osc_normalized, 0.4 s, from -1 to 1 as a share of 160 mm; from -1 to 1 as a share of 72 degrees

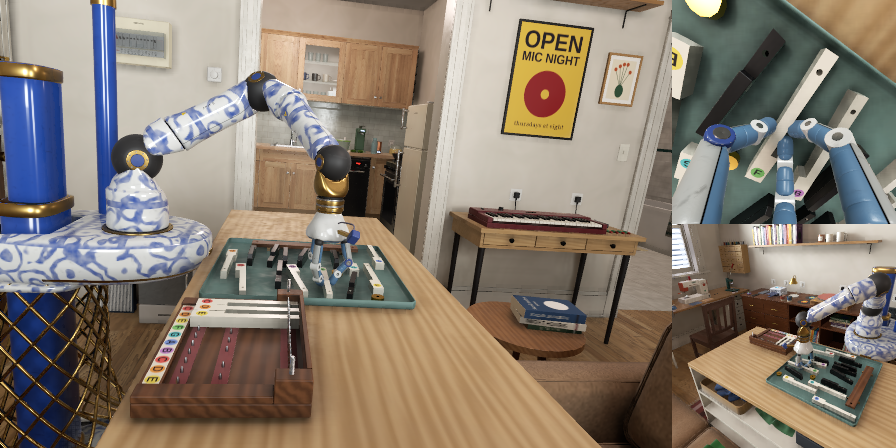R 500 -200 884, 0 -1 -100, -100 3 0, 12, tips 0 -18 146, 10 7 145, -10 7 145. Base. Camera 383 -1099 1209, 14 97 -22, 99 -13 8

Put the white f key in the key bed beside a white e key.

[0.001, 0.001, 0.110, 0.000, 0.000, 0.000, 1.00, 0.000, 0.000, 0.000, 0.002, -0.006, 0.001, -0.021, -0.004, 0.008, 0.000, 0.000, 0.000]
